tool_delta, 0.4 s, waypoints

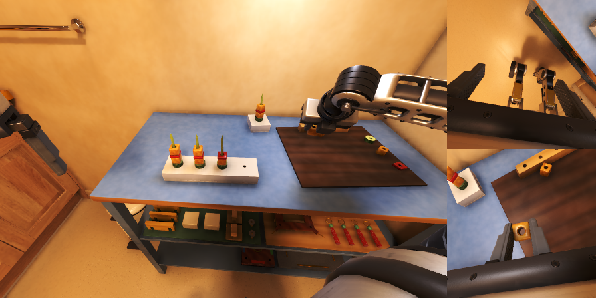R 266 285 430, 16 79 60, 97 0 -26, 25. L -310 195 160, 0 100 0, 90 0 44, 110. Camera 1249, 0 65 76, 100 0 0

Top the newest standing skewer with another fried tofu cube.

R467367442510499486499 L500500500
